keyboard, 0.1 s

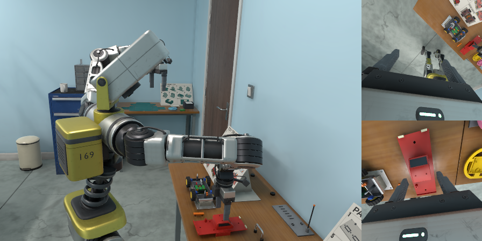R 192 633 912, 0 100 0, 22 0 -98, 73. L -114 203 1350, 0 100 0, 58 0 -81, 110. Base. Camera 721, 1 27 96, 100 -4 0

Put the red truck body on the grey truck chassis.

R> f3
